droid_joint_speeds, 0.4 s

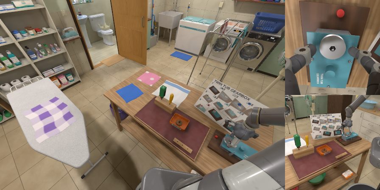R joints 64 40 25 107 -38 45 -4, 444 -366 910, 0 0 -100, 86 -51 0, 67, tips 0 -46 176, 30 120 161, 0 44 178, -30 121 160. Torso joints 810. Base. Camera 20 169 1681, 69 11 -72, 16 -99 0

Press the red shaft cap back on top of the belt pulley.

[-0.03, -0.15, 0.06, -0.02, 0.06, 0.20, -0.08, 0.68, 0.000, 0.031, 0.000, 0.000, 0.003, -0.003, 0.000, -0.030, 0.000, 0.000, 0.004, -0.003, 0.000, 0.000, 0.000, 0.000]
